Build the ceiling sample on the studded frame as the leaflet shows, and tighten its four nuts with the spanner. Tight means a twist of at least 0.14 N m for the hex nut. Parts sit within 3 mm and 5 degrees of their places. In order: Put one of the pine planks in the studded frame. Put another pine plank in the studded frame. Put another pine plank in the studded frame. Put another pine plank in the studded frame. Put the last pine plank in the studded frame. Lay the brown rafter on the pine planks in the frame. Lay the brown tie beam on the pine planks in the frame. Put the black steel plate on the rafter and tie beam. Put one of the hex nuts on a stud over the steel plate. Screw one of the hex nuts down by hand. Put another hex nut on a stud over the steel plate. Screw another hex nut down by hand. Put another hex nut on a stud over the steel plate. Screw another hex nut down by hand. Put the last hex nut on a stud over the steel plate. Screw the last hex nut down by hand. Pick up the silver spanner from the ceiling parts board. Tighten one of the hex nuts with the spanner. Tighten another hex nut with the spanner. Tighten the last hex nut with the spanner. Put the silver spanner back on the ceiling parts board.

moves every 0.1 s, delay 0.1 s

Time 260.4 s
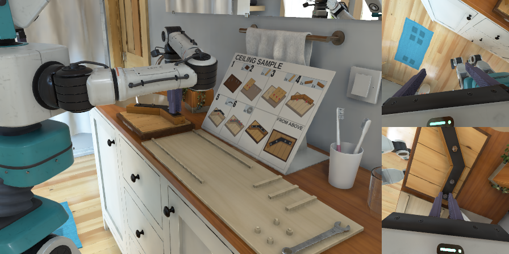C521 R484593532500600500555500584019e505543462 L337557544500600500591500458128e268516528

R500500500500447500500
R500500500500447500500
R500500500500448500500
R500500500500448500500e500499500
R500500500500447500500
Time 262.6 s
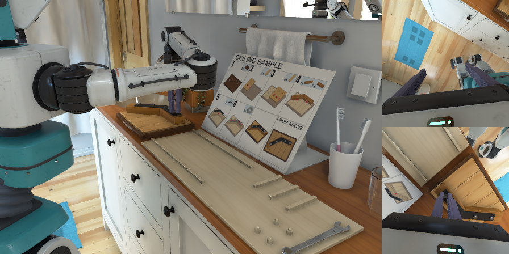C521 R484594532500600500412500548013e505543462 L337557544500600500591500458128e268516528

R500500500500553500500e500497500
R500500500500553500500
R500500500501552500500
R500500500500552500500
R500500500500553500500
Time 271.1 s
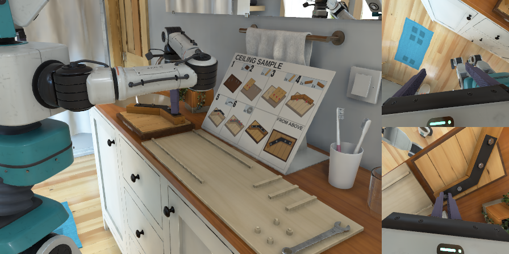C521 R484594532500600500533500594013e505543462 L337557544500600500591500458128e268515528

R500500500500553500500
R500500500500553500500
R500500500500552500500
R500500500500552500500
R500500500500553500500
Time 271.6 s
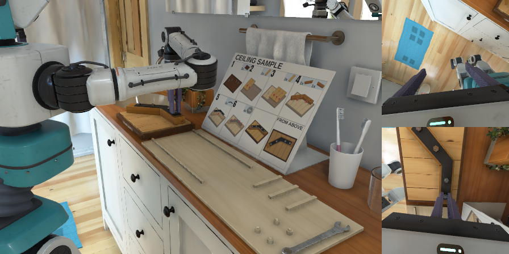C521 R484594532500600500597500523013e505543462 L337557544500600500591500458128e268516528

R500500500500553500500e500498500
R500500500500552500500
R500500500500552500500
R500500500500553500500e500497499
R500500500500553500500
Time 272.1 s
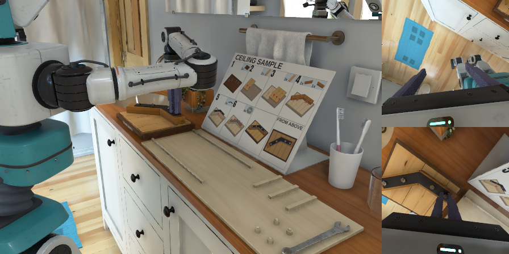C521 R484594532500600500571500430013e505542462 L337557544500600500591500458128e268516528

R500500500500553500500
R500500500500552500500
R500500500501552500500
R500500500501553500500e501496497
R500500500500553500500
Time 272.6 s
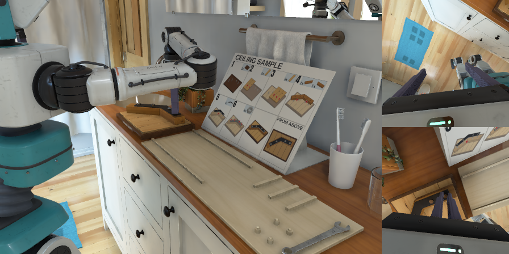C521 R484594532500600500478500402013e505541461 L337557544500600500591500458128e268516528

R500500500500549500510
R500500500500530500506
R500500500500510500500
hold
R500500500500496500500
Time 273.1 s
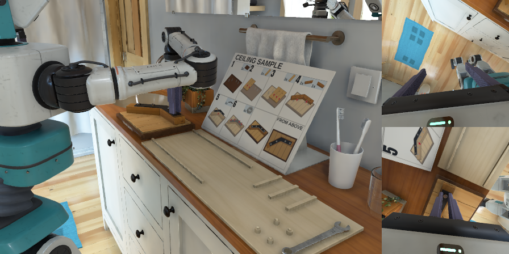C521 R484594532500600500429500430023e505541462 L337557544500600500591500458128e268516528

R500500500500477500500
R500500500500458500500
R500500500500449500500
R500500500500447500500e500499500
R500500500500447500500
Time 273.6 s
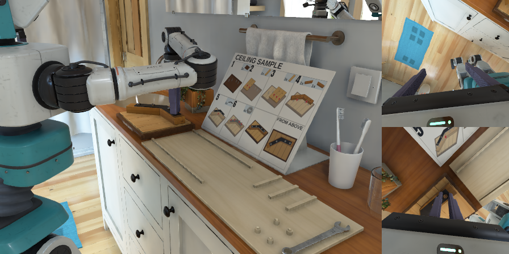C521 R484594532500600500485500401019e505542462 L337557544500600500591500458128e268516528

R500500500500448500500
R500500500500448500500
R500500500500447500500e500500500
R500500500499447500500
R500500500499448500500
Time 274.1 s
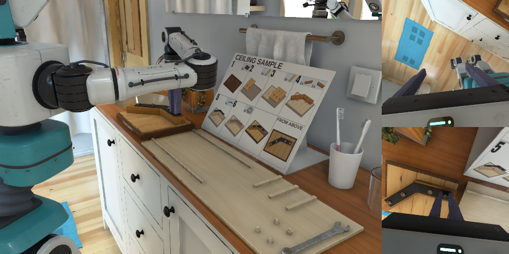C521 R484594532500600500575500434019e505542462 L337557544500600500591500458128e268516528

R500500500500448500500e500500500
R500500500500447500500
R500500500500447500500
R500501500500448500500e500500500
R500500500500448500500
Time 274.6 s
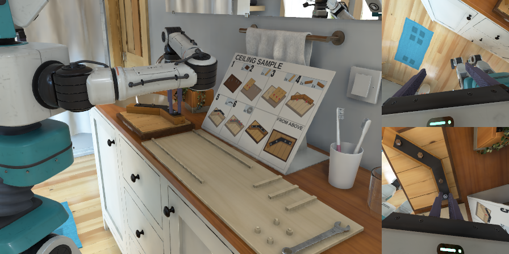C521 R484594532500600500596500529019e505543462 L337557544500600500591500458128e268516528

R500499500500447500500
R500500500500447500500
R500500500500448500500e500497499
R500500500500448500500
R500499500500447500500
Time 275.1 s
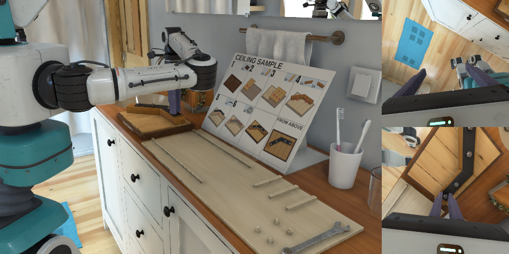C521 R484594532500600500527500596019e505542462 L337557544500600500591500458128e268516528

R500500500501447500500
R500501500500448500500
R500500500500448500500e500498500
R500500501500447500500
R500500500500447500500
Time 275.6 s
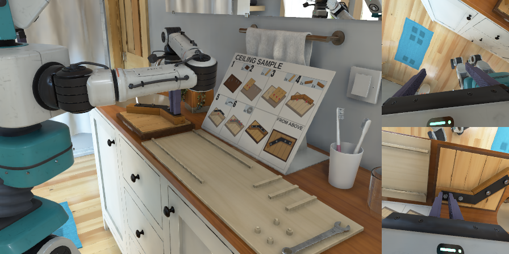C521 R484594532500600500433500574019e505543462 L337557544500600500591500458128e268516528

R500500500500451500500
R500500500500470500500
R500500500500490500500
hold
R500500500500500500497
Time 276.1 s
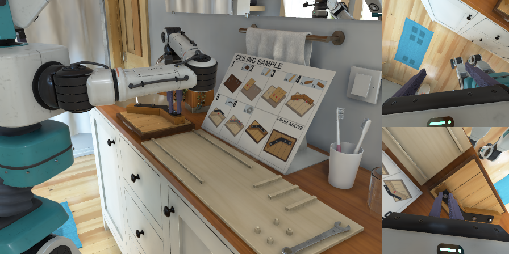C521 R484594532500600500403500526019e505544462 L337557544500600500591500458128e268516528

R500500500500500500496
hold
hold
R500500500500501500497
hold
R500500500500500500497
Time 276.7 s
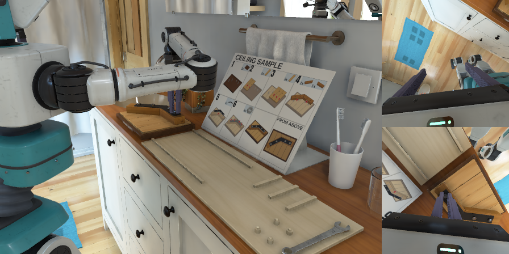C521 R484594532500600500404500527013e505544462 L337557544500600500591500458128e268516528

hold
hold
R500500500500500500496
R500500500500500500508
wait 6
R500500500500521500500
R500500500500543500500e500498500
R500500500500551500500
R500500500500551500500
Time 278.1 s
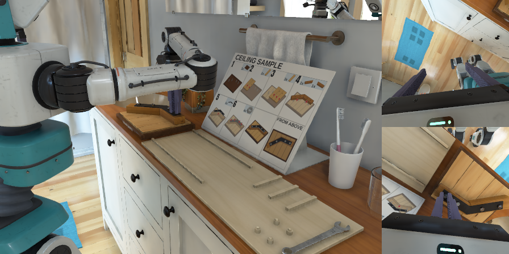C521 R484594532500600500429500571013e505543462 L337557544500600500591500458128e268516528

R500500500500551500500e500499500
R500500500500551500500
R500500500500551500500
R500500500500551500500e500496499
R500500500500551500500
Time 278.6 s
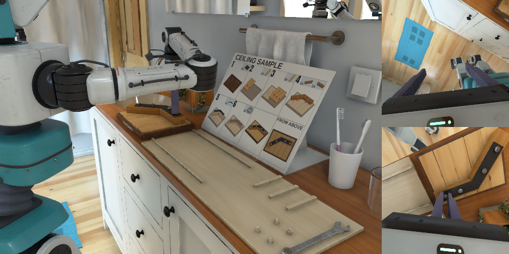C521 R484594532500600500519500598013e505542462 L337557544500600500591500458128e268516528

R500500500500551500500
R500500500500550500500
R500500500500551500500
R500500500500551500500
R500500500500551500500e500497500
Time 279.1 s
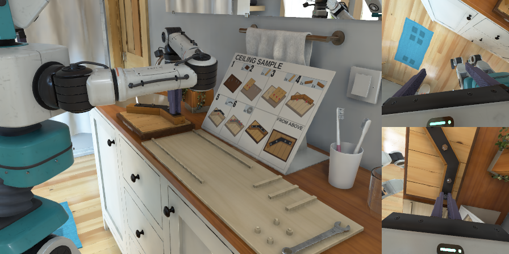C521 R484594532500600500592500539013e505543462 L337557544500600500591500458128e268516528

R500500500500551500500
R500500500500551500500
R500500500500551500500
R500500500500551500500e500499500
R500500500500551500500
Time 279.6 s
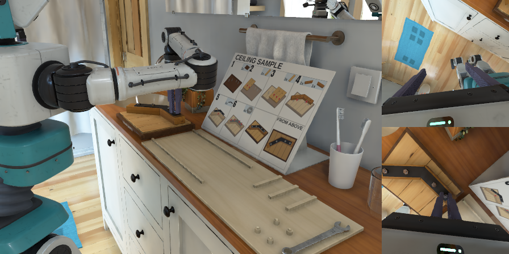C521 R484594532500600500584500446013e505542462 L337557544500600500591500458128e268516528

R500500500500551500500
R500500500500551500500e500496499
R500500500500550500500
R500500500500551500500
R500500500500548500500
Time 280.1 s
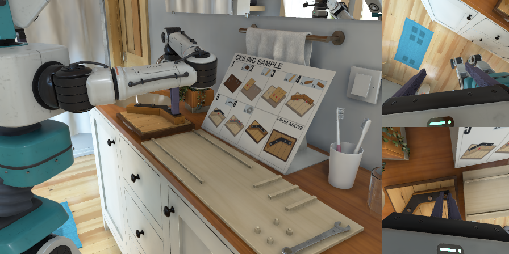C521 R484594532500600500502500400013e505542462 L337557544500600500591500458128e268516528

R500500500500529500500
R500500500500510500500
hold
hold
R500500500500499500510
R500500500500499500507
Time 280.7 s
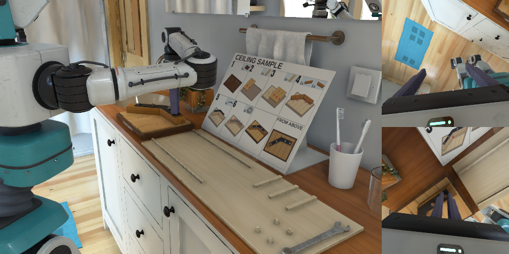C521 R484594532500600500476500403013e505542462 L337557544500600500591500458128e268516528

hold
hold
hold
hold
R500498500
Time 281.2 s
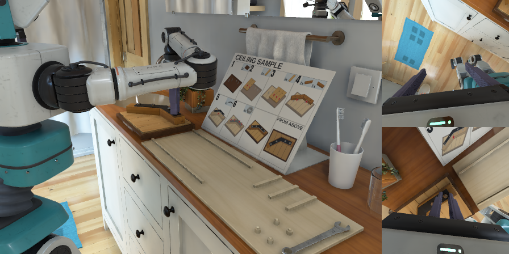C521 R484594532500600500477500403020e505542462 L337557544500600500591500458128e268516528

R501490498
R504482493500499500514
R511486479500497500500
R518495465500495500500
R523499456500494500500
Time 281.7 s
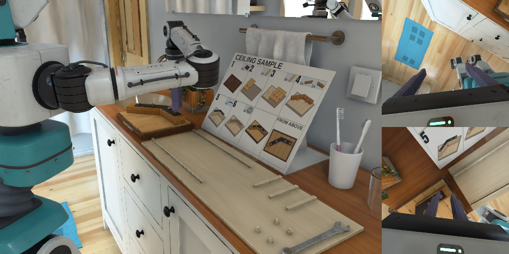C521 R488589523500600500481500402034e508541453 L337557544500600500591499458128e268516528

R524500454500494500500
R524500453499493501500e506501452
R524500453499493501500e503501450
R524500453499494500500
R524500453499494500500
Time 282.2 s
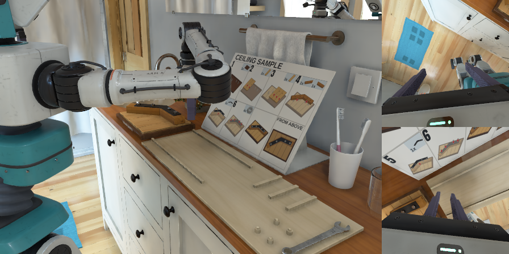C521 R502589497500600501493501400034e511542425 L337557544500600500591500458128e268515528

R524500453499493500500
R524500453499493500500
R524500453499493500500
R523500453499493500500e485505459
R523500454499494500500e484506463
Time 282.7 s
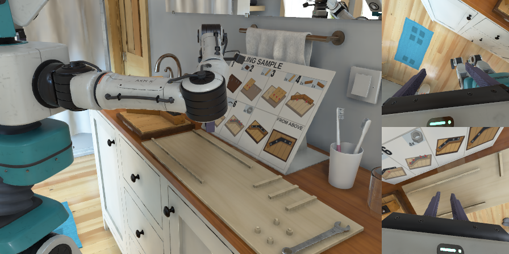C521 R515589471500600500507500400034e504544400 L337557544500600500591499458128e268516528

R524500454500494500500e483505467
R525500453500493500500e482504469
R524500453499493499500
R524500453499494499500e480497476
R524500453499494500500e479489476
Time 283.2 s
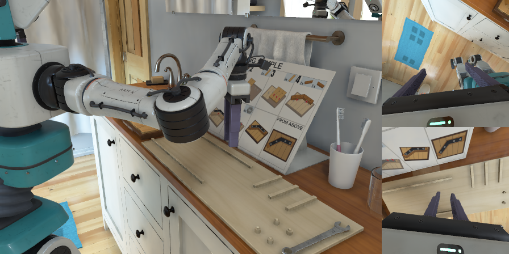C521 R528589445500600500519501402034e493545383 L337557544500600500591500458128e268516528

R524501453499493500500e479482478
R524500454499493499500e480478482
R524499454500493499500
R524499454500493500500e487488490
R525500454500493500500e490488493
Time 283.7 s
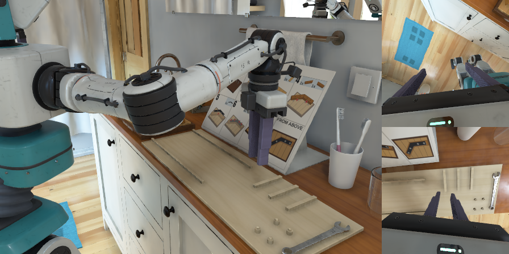C521 R541589419499600501532501405034e484537374 L337557544500600500591500458128e268516528

R524500453499493499500
R524500453499493499500
R524501453499494499500
R524504454499494499500
R523508455499494500500
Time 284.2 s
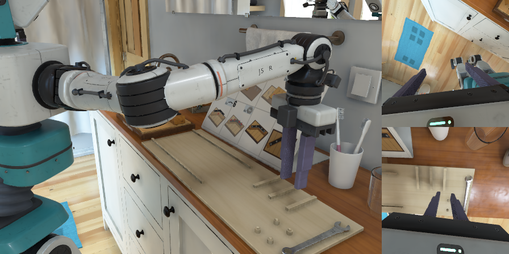C521 R555589393500600501543501410034e483535374 L337557544500600500591500458128e268516528

R521517461499495500500
R517524469499497499500
R512523479
R508518487
R504510495
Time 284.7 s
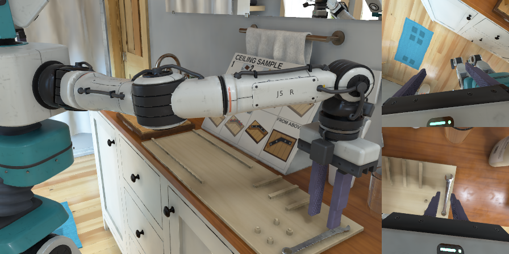C521 R562599377500600501548501412034e488537377 L337557544500600500591499458128e268516528

hold
hold
R500507500
R500515500
R500516500
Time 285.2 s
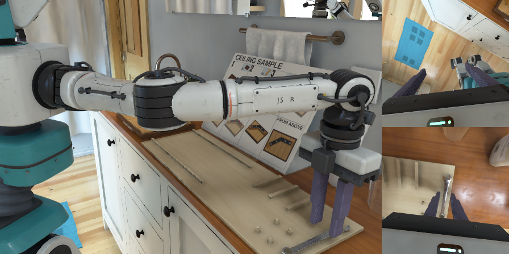C521 R563603377500600500548500412034e487538377 L337557544500600500591500458128e268516528

R500513500
R499507500
R500502500
hold
R500500501500499500466
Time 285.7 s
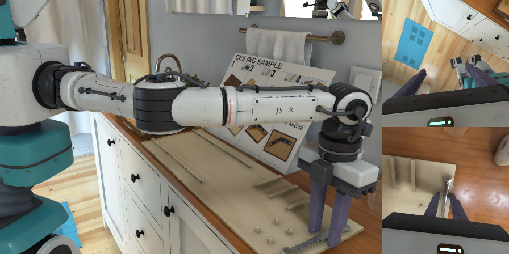C521 R563607377500600500548500412034e487539377 L337557544500600500591500458128e268516528

hold
R500500500500500500500
hold
hold
hold
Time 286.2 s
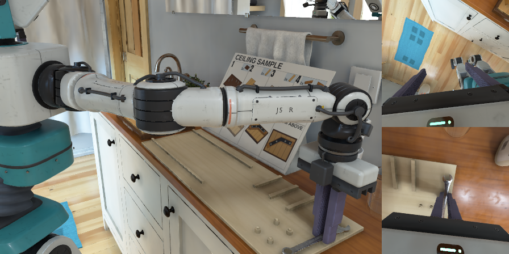C521 R563607377500600500548500412013e487539377 L337557544500600500591500458128e268516528

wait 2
R500489500
R500476500
R498465502
R494460508500498500500
R485469522500495500500
